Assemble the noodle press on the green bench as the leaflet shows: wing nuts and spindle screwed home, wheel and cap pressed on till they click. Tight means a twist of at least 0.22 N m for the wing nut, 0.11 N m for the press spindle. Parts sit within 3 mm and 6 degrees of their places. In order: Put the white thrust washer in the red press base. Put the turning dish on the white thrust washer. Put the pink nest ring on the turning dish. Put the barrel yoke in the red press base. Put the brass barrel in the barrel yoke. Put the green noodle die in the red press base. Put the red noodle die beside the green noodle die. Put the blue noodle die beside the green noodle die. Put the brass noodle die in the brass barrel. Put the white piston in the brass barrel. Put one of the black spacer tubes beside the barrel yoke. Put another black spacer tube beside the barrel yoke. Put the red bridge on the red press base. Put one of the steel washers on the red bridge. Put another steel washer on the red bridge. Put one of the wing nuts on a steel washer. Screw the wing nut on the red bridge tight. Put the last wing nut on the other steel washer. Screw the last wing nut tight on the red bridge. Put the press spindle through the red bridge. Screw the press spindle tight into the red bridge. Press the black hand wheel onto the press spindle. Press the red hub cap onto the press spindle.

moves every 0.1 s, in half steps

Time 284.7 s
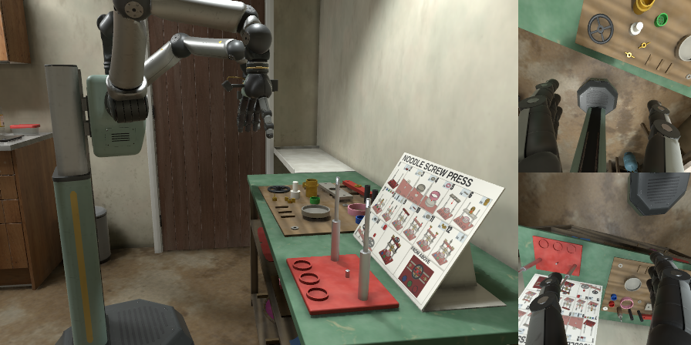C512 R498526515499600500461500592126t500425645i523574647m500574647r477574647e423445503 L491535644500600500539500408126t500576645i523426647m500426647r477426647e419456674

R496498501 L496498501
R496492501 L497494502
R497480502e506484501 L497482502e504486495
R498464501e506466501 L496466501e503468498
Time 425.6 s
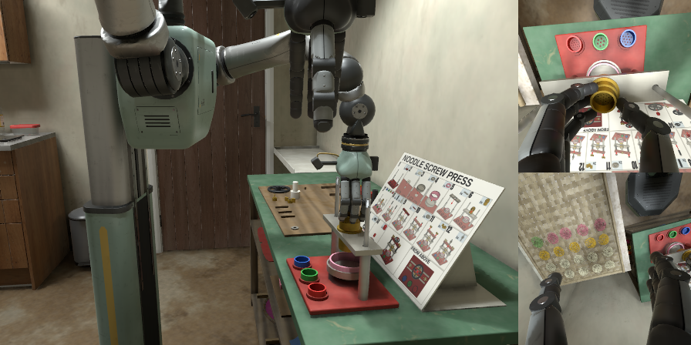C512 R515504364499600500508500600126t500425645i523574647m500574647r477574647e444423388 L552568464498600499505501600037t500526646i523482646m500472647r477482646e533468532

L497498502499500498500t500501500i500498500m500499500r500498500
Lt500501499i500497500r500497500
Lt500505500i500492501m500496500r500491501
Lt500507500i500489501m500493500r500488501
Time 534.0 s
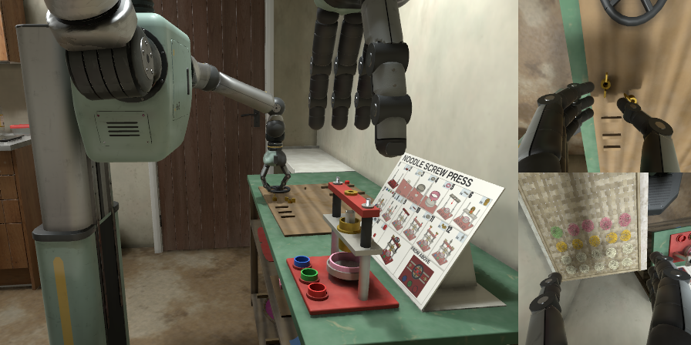C512 R519504330499600500500500600126t500425645i523574647m500574647r477574647e446423348 L516595625500600500600500501034t500528645i523476647m500476647r477477646e452489611

L494508512500500500500t500498500i500499500m500499500r500499500
L495506506i500499500m500499500
hold
hold
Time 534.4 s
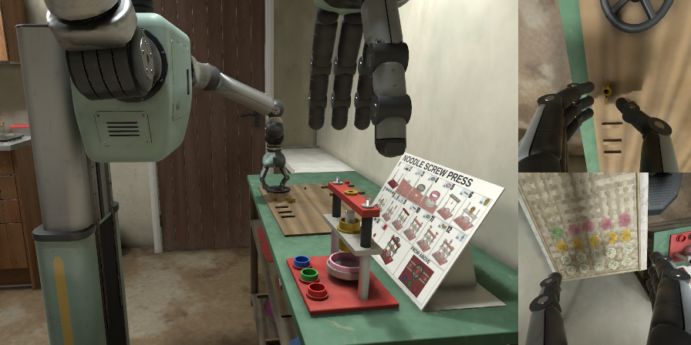C512 R519504330499600500500500600126t500425645i523574647m500574647r477574647e446423348 L515597628500600500600500501032t500526645i523476647m500476647r477476647e452490611

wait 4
L499496498
hold
L499498498
hold
hold
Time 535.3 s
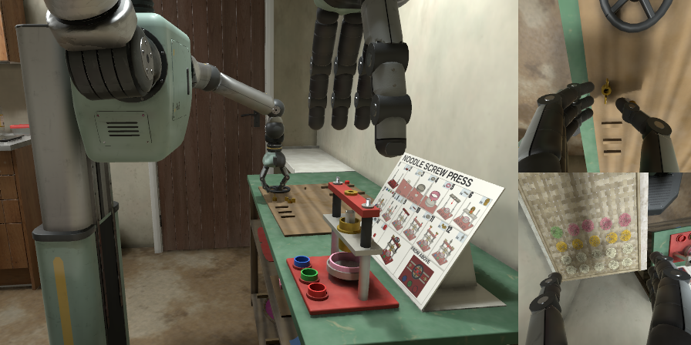C512 R519504330499600500500500600126t500425645i523574647m500574647r477574647e446423348 L515597627500600500600500501032t500526645i523476647m500476647r477476647e452490611

hold
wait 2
L499504498500494500500
L502508499500486500500
L503512500500480500500
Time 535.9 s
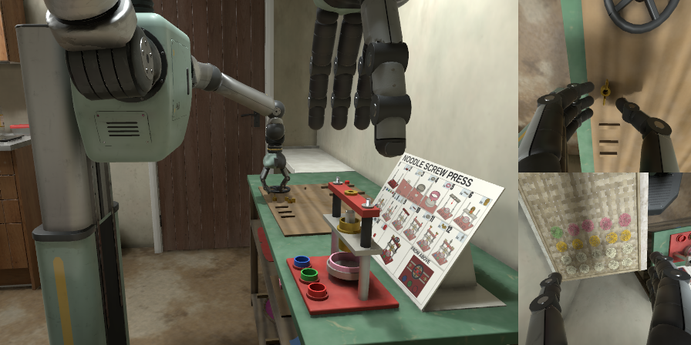C512 R519504330499600500500500600126t500425645i523574647m500574647r477574647e446423348 L516598627500600500600500508032t500526645i523476647m500476647r477476647e453490611

L500516500500480500500
L500526500502484499500
L500532500502490499500t500498500i500502500m500502500r500502500e516514495
L499528498500494500500t500495500i500505500m500505500r500505500
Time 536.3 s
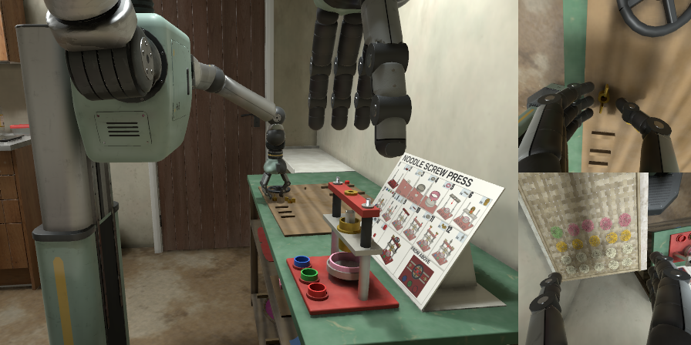C512 R519504330499600500500500600126t500425645i523574647m500574647r477574647e446423348 L516605627500600500598500518031t500525645i523477647m500477647r477477647e456491610

L497520500t500492500i500509500m500509500r500508500
Lt500489500i500511500m500511500r500510500
L497500500t500499500i500501500m500501500r500501500
Lt500495498i500503499m500503499r500503499
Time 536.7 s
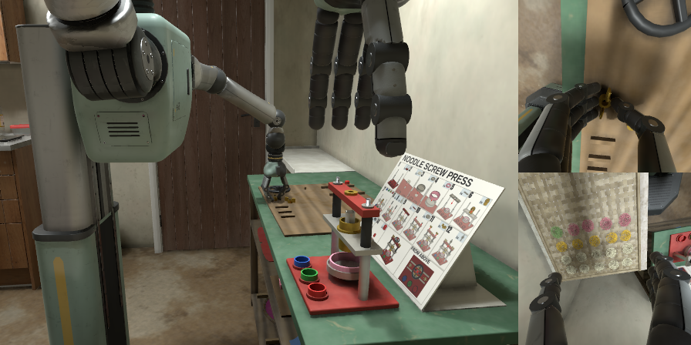C512 R519504330499600500500500600126t500425645i523574647m500574647r477574647e446423348 L516606628500600500598500519017t500519645i523485647m500484647r477484647e458492610

Lt500491496i500503498m500505498r500504498
L499498498t500487495i500507498m500508498r500507498
Lm500508497
Lm500509497
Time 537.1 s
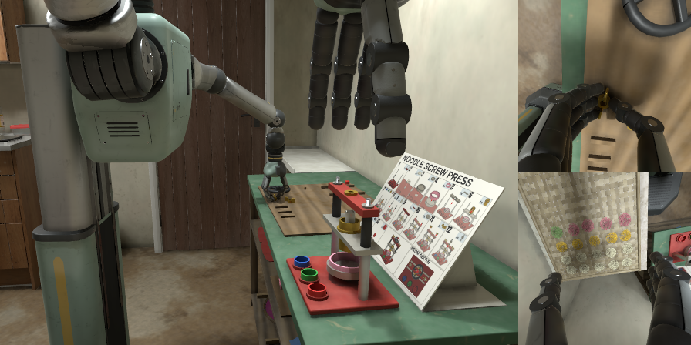C512 R519504330499600500500500600126t500425645i523574647m500574647r477574647e446423348 L516606627500600500598500519014t500515643i523490645m500483647r477486646e458492610

Lt500491497m500510497
hold
L499494498r500506498
L499474498
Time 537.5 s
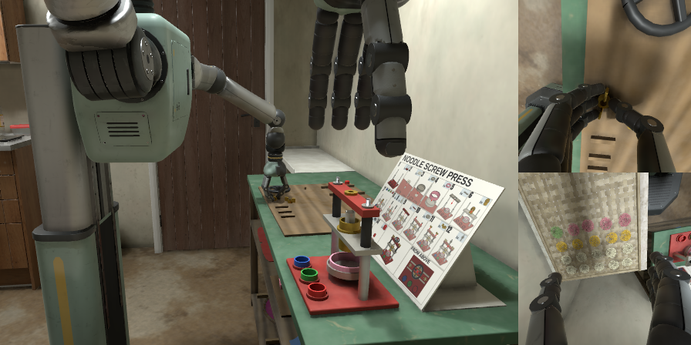C512 R519504330499600500500500600126t500425645i523574647m500574647r477574647e446423348 L516606627500600500598500519014t500514644i523491645m500483647r477486646e457492610

L499452496i500501500m500511496
L500432480
L504422459
L510432430
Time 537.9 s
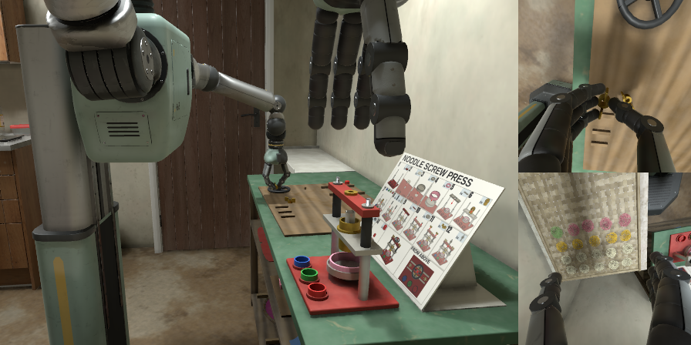C512 R518504330499600500500500600126t500425645i523574647m500574647r477574647e446423348 L517591621501600500598499519014t500515644i523492645m500484647r477486646e451490611

L517446402
L523456390
L526458388500498500500
L524458389498496501500
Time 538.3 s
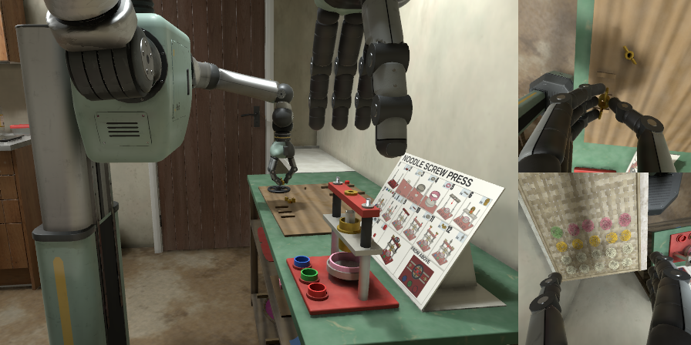C512 R519504330499600500500500600126t500425645i523574647m500574647r477574647e446423348 L522581597500600501598499520014t500515644i523492645m500484647r477486646e453489611

L523456390498494501500
L523454390498492501500e556480488
L524454392500490500500e566474481
L525454391500486500500e572462479
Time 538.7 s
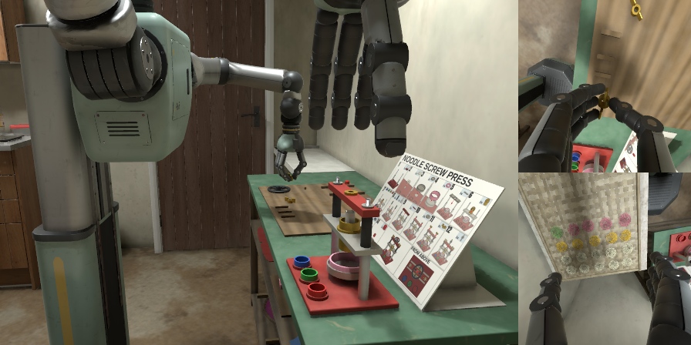C512 R519504330499600500500500600126t500425645i523574647m500574647r477574647e446423348 L528572573501600501596499527014t500515644i523492645m500484647r477486646e464485608

L525452391498482501500e579444468
L525450394498480501500e580432460
L523450395500478500500e578432451
L521450394500474500500e575434444
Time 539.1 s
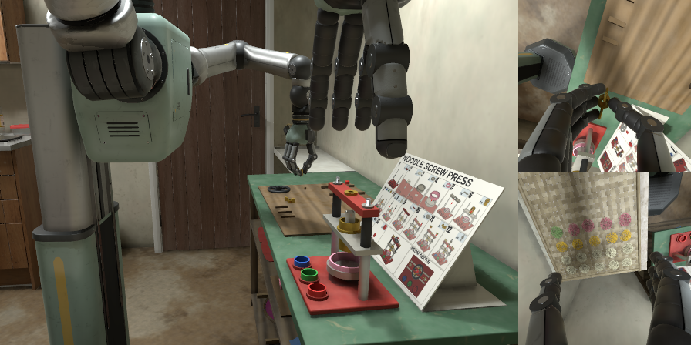C512 R519504330499600500500500600126t500425645i523574647m500574647r477574647e446423348 L534561549500600501591499542014t500515644i523492645m500484647r477486646e482471600

L521448392500472500500e574432435
L522450393497470500500e567444432
L522450393497468500500e562446426
L521454394500468500500e559444418
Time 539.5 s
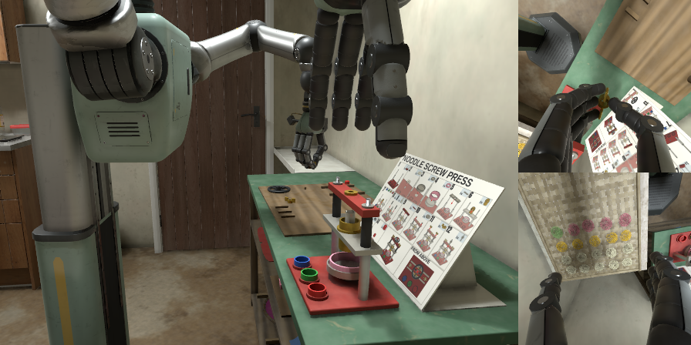C512 R519504330499600500500500600126t500425645i523574647m500574647r477574647e445423348 L538551528500600500581500559014t500515644i523492645m500484647r477487646e496458585

L521456392500470500500e555454414
L521464389499472498500e554472412
L520472390499476498500m500512496e547470407
L519484398498482501500e537468407
